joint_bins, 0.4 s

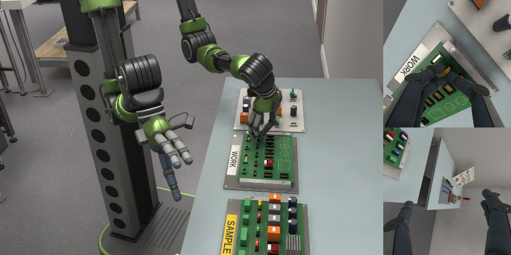R joints 44 6 129 1 -109 -1, 460 -582 257, 67 -62 -41, 30 -28 91, 126, tips 0 -75 146, 12 74 147, -12 74 147. L joints -39 21 82 -30 -104 -95, 488 -78 39, -14 -14 -98, 58 79 -19, 0, tips 0 5 143, 12 -11 148, -12 -5 145. Torso joints 693. Base. Camera 775 -1138 787, -37 75 -54, 91 40 -8

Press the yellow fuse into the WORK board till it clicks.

128 128 128 128 128 128 255 128 128 128 128 128 128 128 128 128 128 128 128 128 128 128 21 128 134 129 128 127 127 128 122 129 128 128 128 128
